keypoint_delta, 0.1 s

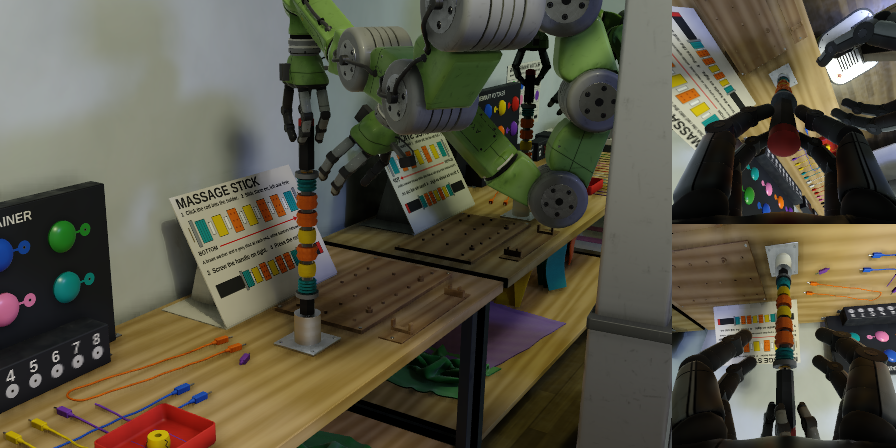R 19 335 1465, -48 78 39, -63 0 -78, 70, tips 18 -43 147, 18 43 147, -18 43 147, -18 -43 147. L -56 266 1524, 1 100 0, 46 -1 -89, 21, tips 18 19 147, 18 -19 147, -18 -19 147, -18 19 147. Base. Camera 1414, 0 28 96, 100 0 0

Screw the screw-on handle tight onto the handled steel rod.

R500500500497500496503500503t500500500i500500500m500500500r500501500 L501500500509500514488500485i500500499m500500500r500500500 B500500500
